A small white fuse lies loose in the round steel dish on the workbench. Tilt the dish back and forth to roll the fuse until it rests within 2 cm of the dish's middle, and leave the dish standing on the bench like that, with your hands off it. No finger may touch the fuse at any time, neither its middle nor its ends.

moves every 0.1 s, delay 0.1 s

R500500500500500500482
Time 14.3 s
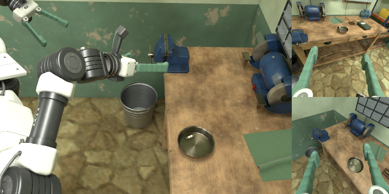C548 R506667432558551563580478445124e446650315 L418695502581543460455501410124e310636590

R506506498500503501500
R515515496501509502460
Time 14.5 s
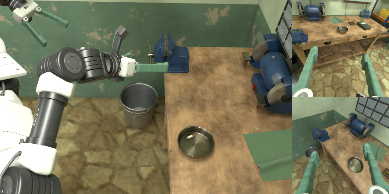C548 R506667431558551563580478444124e446650315 L418695502581543460455501410124e310636590

R523525494502514503460
R527531492502516503460
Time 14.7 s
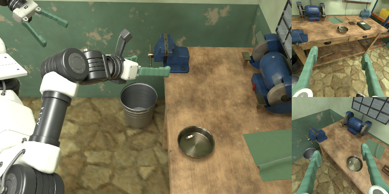C548 R510671430562552559576480438108e447650316 L417695502581543460456501410124e310636590

R528533492502517503460
R527534491502518504460
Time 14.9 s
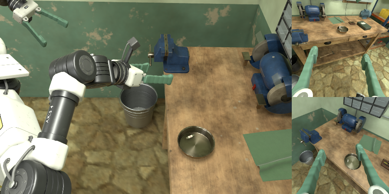C548 R516678429567553552568483429080e450650317 L418695502581543460456501410124e310636590

R526535491502519504463
R525535492502519503460
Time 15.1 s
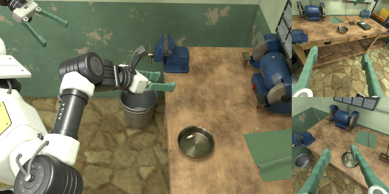C548 R523687426573554541556487418044e459652323 L418695502581543460456501410124e310636590

R519528494501514502468
R511517496500508501500
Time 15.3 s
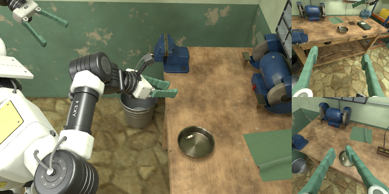C548 R528694425576555534547489412015e466656328 L418695502581544460456501410124e310636590

R505508497500505501500
R503506497500504501500
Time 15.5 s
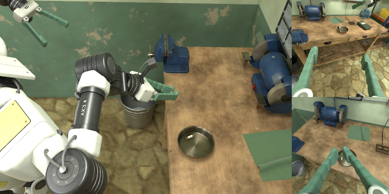C548 R529695425577556531544489411012e467658329 L418695502581544460455501410124e310636590

R504505498500503501500
R505506499500503500500e505503506
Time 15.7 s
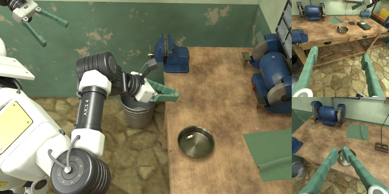C548 R530696424577556530542490410012e469660331 L417695502581543460456501410124e310636590

R505507499501503500500e504500505
R504507499501503501500e504501505
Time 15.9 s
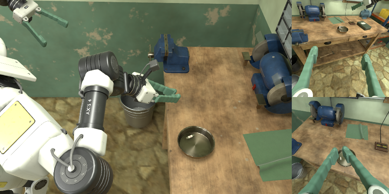C548 R531698424578556528540490409012e470661332 L418695502581543460456501410124e310636590

R504505498501503501500e502497503
R504506497500503501500e501493503
